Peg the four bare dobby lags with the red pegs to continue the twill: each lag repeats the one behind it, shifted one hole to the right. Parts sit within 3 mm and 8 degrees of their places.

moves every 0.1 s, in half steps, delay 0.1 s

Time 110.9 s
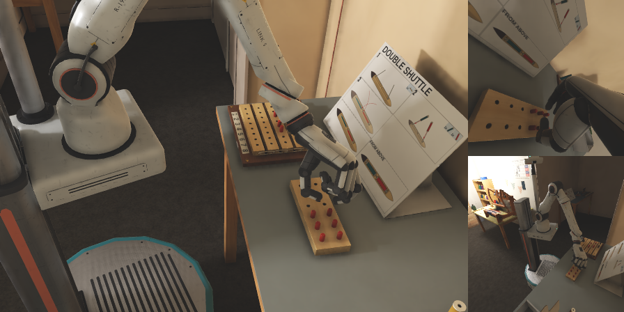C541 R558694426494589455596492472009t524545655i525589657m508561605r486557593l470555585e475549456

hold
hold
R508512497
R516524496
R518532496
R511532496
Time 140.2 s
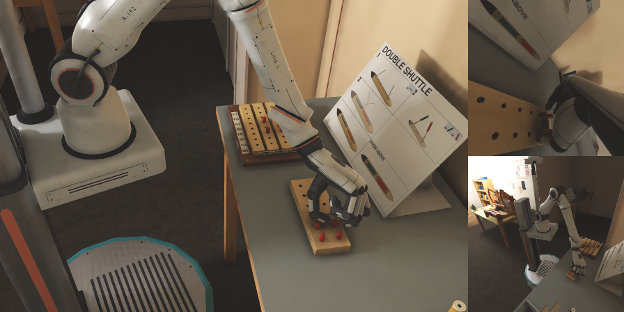C541 R563704416493589455595492471009t524545655i525589656m509562605r486557593l470556584e484557451

hold
hold
Rt500502500i500497500
Rt500504500i501495500
Rt500504500
Rt500504500i501495500
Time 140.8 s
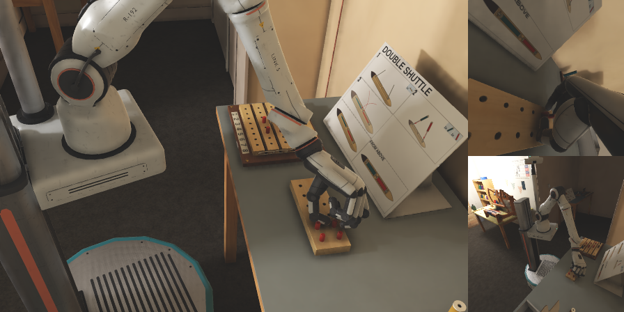C541 R563704416494589455596492471005t524547655i525586657m509562605r486557593l470556584e484557452

Rt500503500i500495500
Rt500503500i500495500
Rt500503500i500495500
Rt500501499i500498499
Rt501505496i501494496m500500497r500501497l500500497
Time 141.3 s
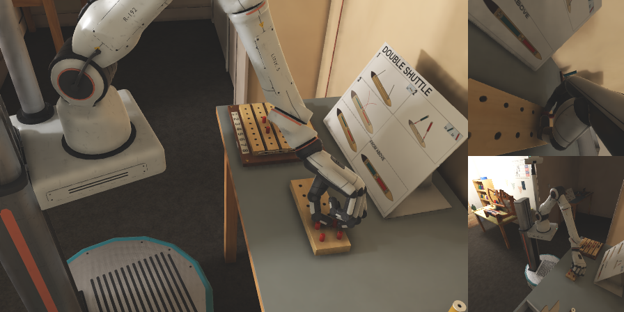C541 R563704416494589455596492471000t524551656i526580658m509562605r486557593l470556584e484557452

Rt501510494i502490494m500499495r500500496
Rt501511494i502490494r500500496l501501496
Rt501511496i502490495m500500495r500500496l501501496
Ri502490495m500500495r500500496
R498490501r500501496l500501497
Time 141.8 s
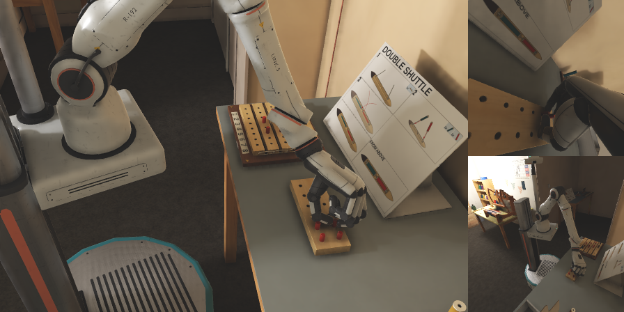C541 R563704416494589455596492471000t524552654i526579656m509562599r486557588l470557579e484557452

R498478501m500500496r499501496l500501497
R498464501m500500496r499501496l500501497
R497456499
R499452498m500501496r500501497l500501497
R499456498
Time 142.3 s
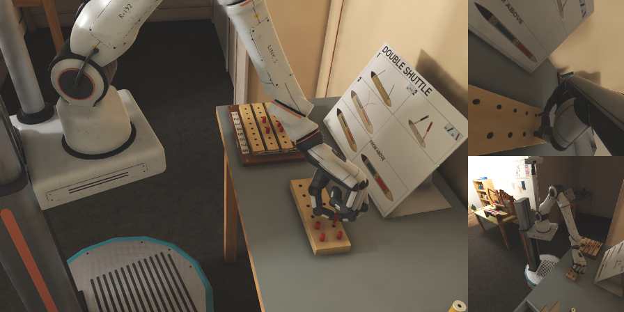C541 R563697416494589455596492472000t524552654i526579656m509562592r486558583l469558575e478552452

R498472501
Rm500502498r500502498
hold
hold
R497488516504496494500
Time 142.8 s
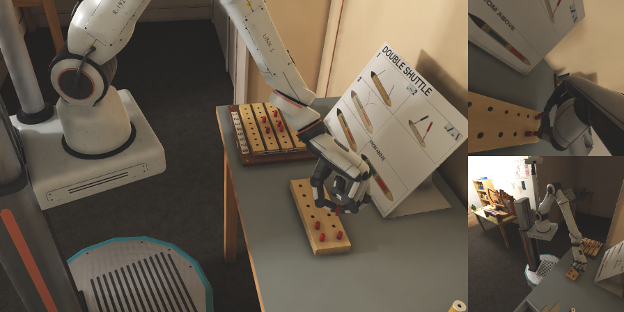C541 R563692416494589455596492471000t524552654i526579656m509564589r486560580l469559573e476550452

R495476534508492488500
R493466551513492484500
R494462564518490480500
R491458574520488478500
R488456583521486477500
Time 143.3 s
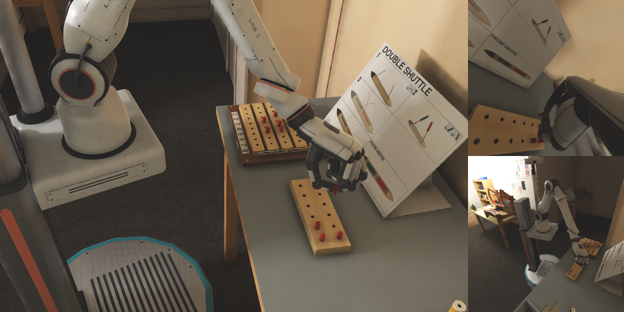C541 R562683431512594467596480478000t524552654i526579656m509564589r486560580l469559573e465543454

R484458589520484480500
R482462590518484480500
R478468591517486483500
R474474593514488486500
R468482597510488492500
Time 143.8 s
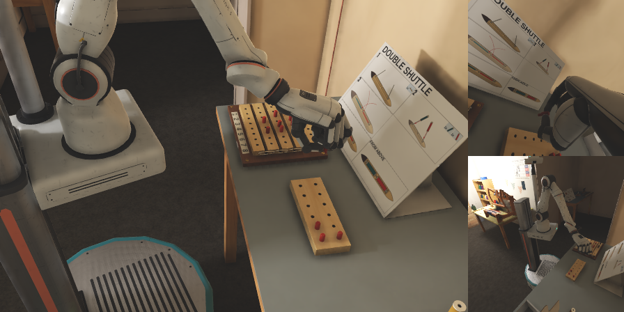C541 R558674457531594484593467487000t524552654i526579656m509564589r486560580l469559573e452537458

R462490595505488496500
R455504591497490503500
R448516585489492510500
R445530578483496517500
R441540571478498521500
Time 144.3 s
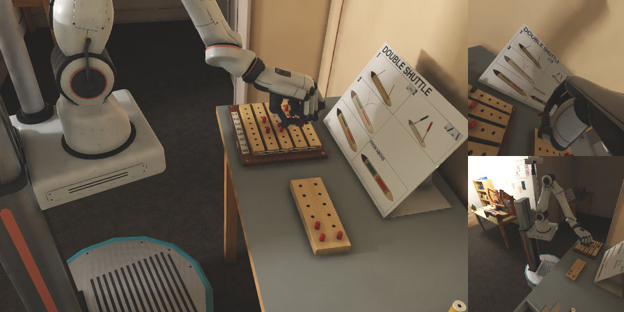C541 R545676481529594480595470496000t524552654i526579656m509564589r486560580l469559573e447537466

R439548567475498524500
R439552565474498527500
R443558559475500526500
R451560548480500520500
R466554530487500516500
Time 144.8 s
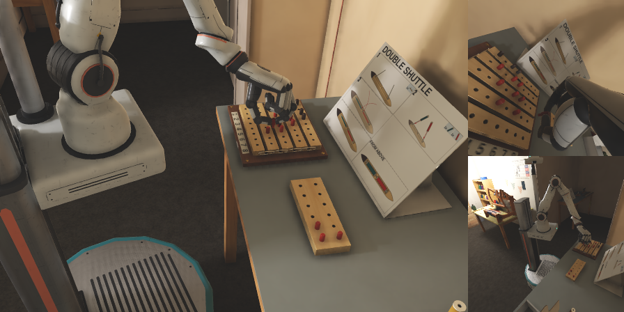C541 R529690496511590459599488501000t524552654i526579656m509564589r486560580l469559573e453544483

R485540512
R494520502
R497506499
hold
hold
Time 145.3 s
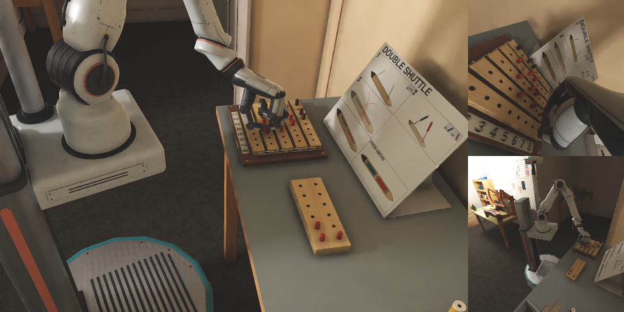C541 R527696498508590457600492501000t524552654i526579656m509564589r486560580l469559573e456547488

hold
Rt503510496r499501499
hold
hold
hold
R510506503
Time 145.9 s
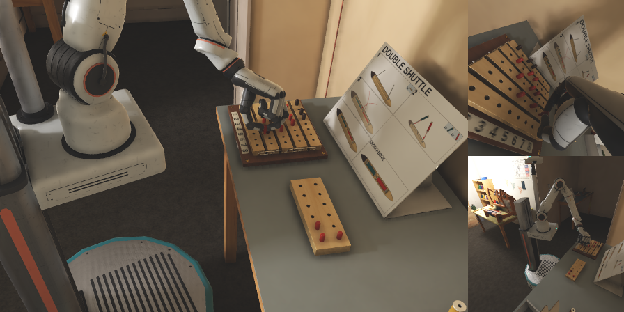C541 R527696498508590457600492501000t525552654i526579656m509564589r485561579l469559573e456547487

R517512506
R515512501
R510508492
R507506489
R503504490
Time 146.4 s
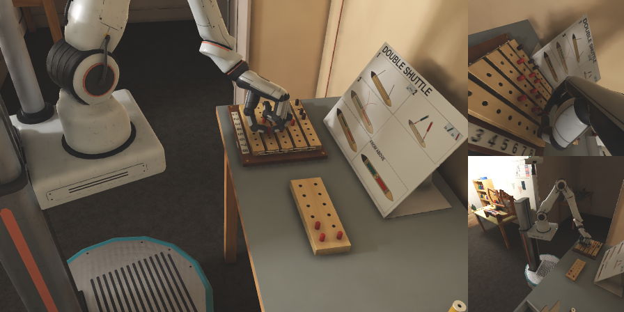C541 R530699498507590457600492501000t525552654i526579656m509564588r485561579l469559573e460549489

R500504496
R499506498
hold
hold
hold
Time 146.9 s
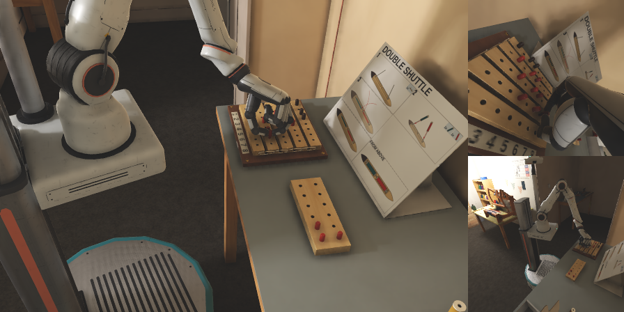C541 R531700497507590457600492501000t525552654i526579656m509564588r485561579l469559573e461550490

R499508498
R497518499
R499514498
hold
hold
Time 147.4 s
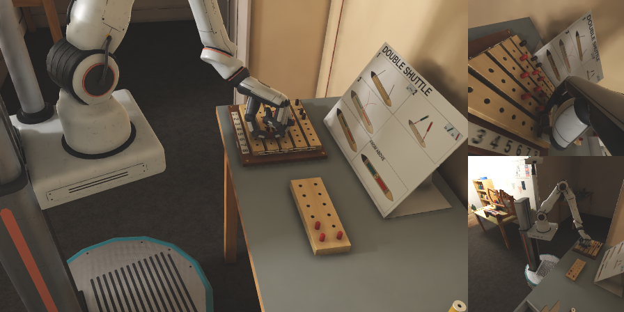C541 R531702498508590457600492501000t525552654i526579656m509564588r485561579l469559573e462551491

Rt501508497i501492496
Rt500503499i500497499
Rt500499500i500501500
Rt500499500
Rt500498500i500502500
Rt500498500i500502500
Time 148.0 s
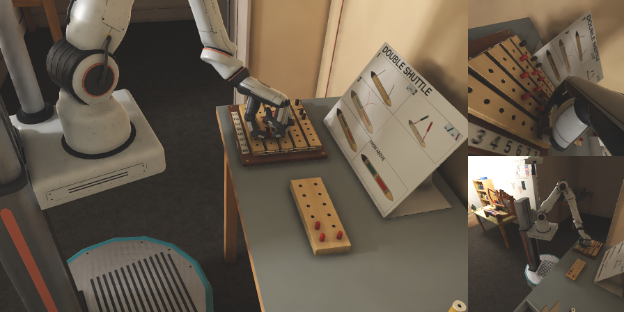C541 R531703498508590457600492501001t525550654i526581656m509564589r485561579l469559573e462551491

Rt500494501i499507500m500499503r500499502l500499502
Rt500493501m500498509r501496504l500500504
Rt500492501m500497510r500498509l500499505
Rm499498510r500499506l500499505
Rt500495502m499500508r500500504l501497507
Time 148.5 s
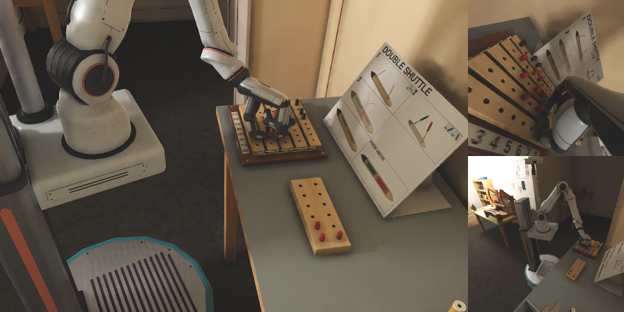C541 R531703498507590457600492501009t524544653i525588656m509562598r486557586l468558577e462551491

Rr500500503l502498504
Rm500500503r500500503l502498504
Rt501498502m500500502r500500503l501500502
Rr500500503l500500502
R497500497r500500503
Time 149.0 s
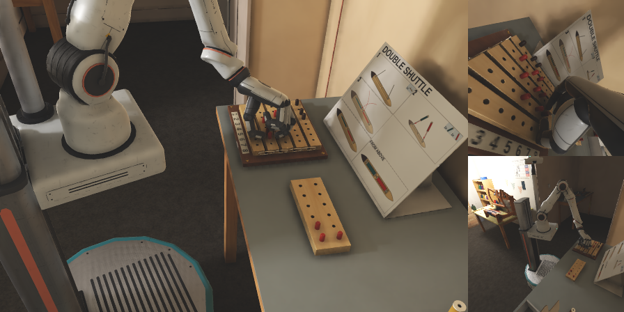C541 R531702498507590457600492501011t524543654i525589656m509561605r486557592l470556584e462551491

R497490497
R499478498t501499502
R501466497t500502500
R504456492502500499500t500504499
R516442473509500495500
R530430453516498490500
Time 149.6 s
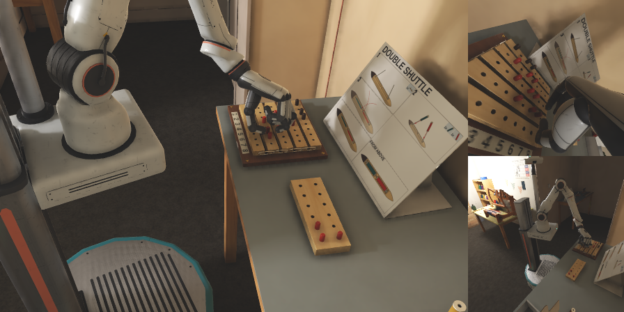C541 R531694497508590458600491501010t525544655i525589656m509561605r486557593l470556584e456545483

R540422436520498486500
R547424430524500483500
R549426424525502482500
R548432423525500482500
R546438417524500483500
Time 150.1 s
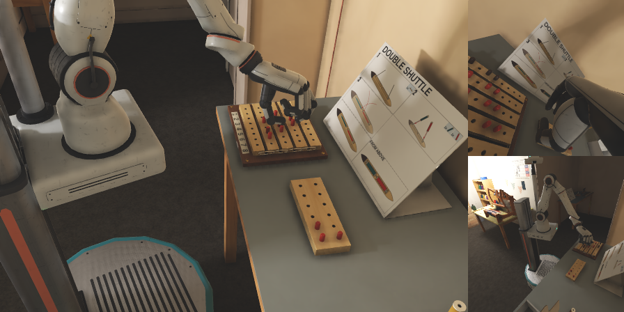C541 R544675480521595478598478498009t525545655i525589656m509561605r486557593l470556584e443535462

R542448410519502487500
R537462403512506491500
R530478395505508496500
R516502394494510502500
R507522397486512507500
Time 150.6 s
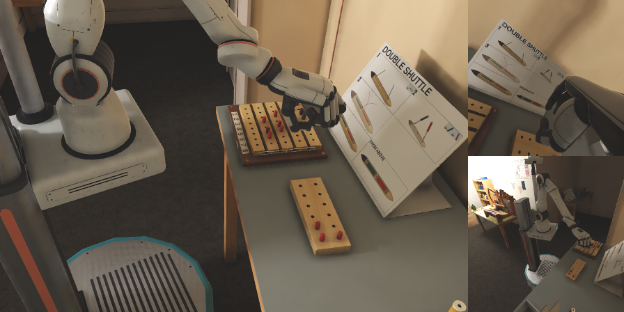C541 R555665451526596488596473492009t525545655i525589656m509561605r486557593l470556584e439534454

R496542403480512514500
R488554409475512518500
R483562414471512519500
R483566419471512519500
R483572425473512519500
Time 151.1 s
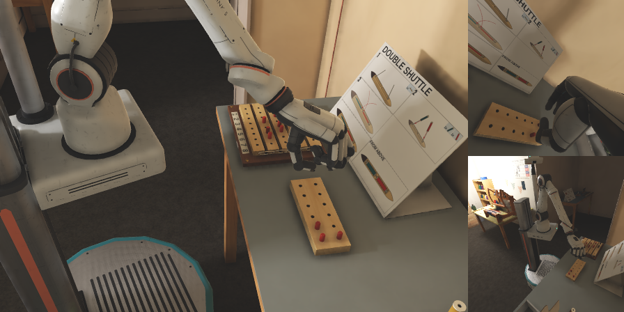C541 R552677428511594469598484486009t525545655i525589656m509561605r486557593l470556584e454538451

R485572437476510515500
R490562461483506511500
R493546481489504506500
R495526493
hold
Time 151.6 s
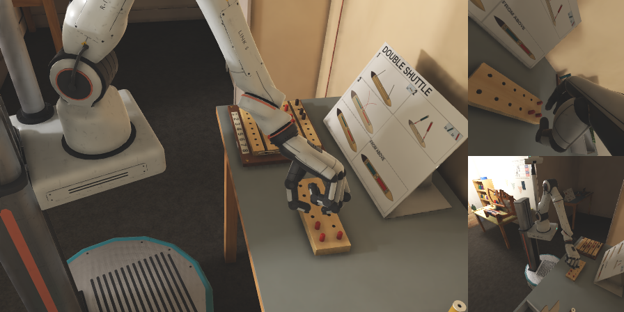C541 R549693415498589455598493481009t525545655i525589656m509561605r486557593l470556584e469545449

hold
hold
hold
hold
R499500503
hold
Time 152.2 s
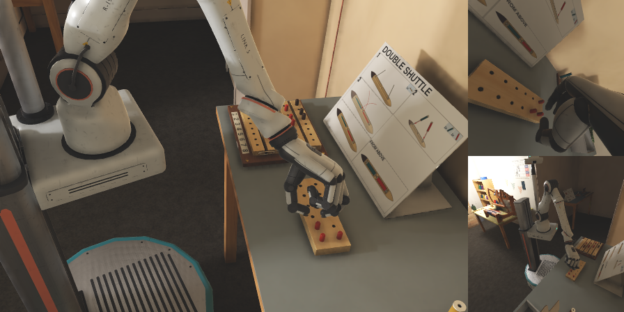C541 R549694415498589455598492481009t525545655i525589656m509561605r486557593l470556584e469545449

hold
R498498501
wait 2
R506512498
R514526497
R516534496
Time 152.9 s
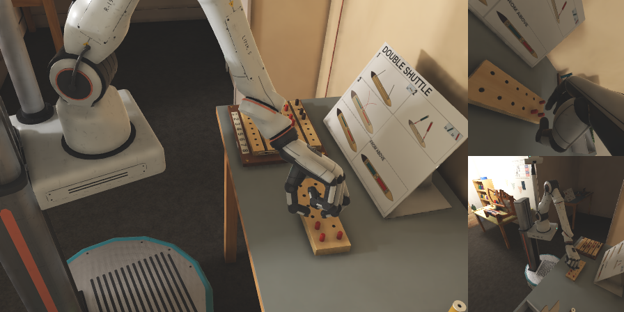C541 R551696415498589455598493481009t525545655i525589656m509561605r486557593l470556584e472547449

R512534498
R506526500
R500518500
R498512501
R498510501
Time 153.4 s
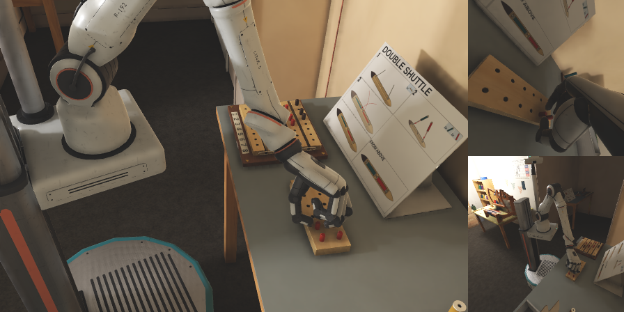C541 R553703414498589455598493481009t525545655i525589656m509561605r486557593l470556584e478552449

R498506501
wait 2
Rt499501500i500498501
Rt499504500i500496501
Ri501495500
Rt500504500i501494500
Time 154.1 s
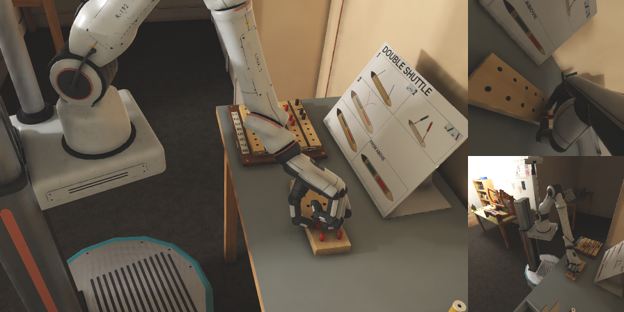C541 R553704415498589455598492481006t524547655i525587657m509561605r486557593l470556584e479553449

Rt500503500i500494500
Rt500503500i500494500
Rt500503499i500494499
Rt501500499i501497498
Rt501505497i501494496m500501497r500500498l501500498
